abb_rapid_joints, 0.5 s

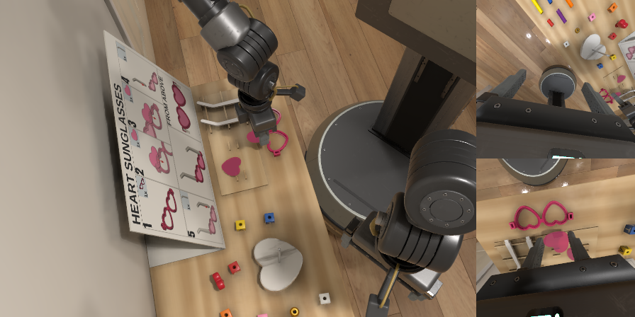R joints 106 29 -124 129 -59 -6 35, 409 -207 844, 2 4 -100, 51 86 5, 47. L joints 119 18 -106 91 -84 27 160, 545 157 1049, 0 0 -100, 0 -100 0, 110. Torso joints 680. Base. Camera 744 122 1762, -25 -32 -91, -66 75 -8
T_ROB_R: MoveAbsJ [106.1,29.4,-123.9,128.9,-58.8,-5.7,35.0], vmax, fine, tool0;
T_ROB_R: g_MoveTo 47.1;
T_ROB_L: MoveAbsJ [118.7,18.2,-105.6,90.8,-83.7,27.1,160.4], vmax, fine, tool0;
T_ROB_L: g_MoveTo 110.0;
Set_torso [679.5];
Set_base [0.0,0.0,0.0];

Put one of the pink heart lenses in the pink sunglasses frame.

T_ROB_R: MoveAbsJ [101.1,23.3,-124.5,130.2,-59.4,-10.0,-0.2], vmax, fine, tool0;
T_ROB_R: g_MoveTo 44.1;
T_ROB_L: MoveAbsJ [118.6,18.2,-105.6,90.9,-83.6,27.0,160.5], vmax, fine, tool0;
Set_torso [680.9];
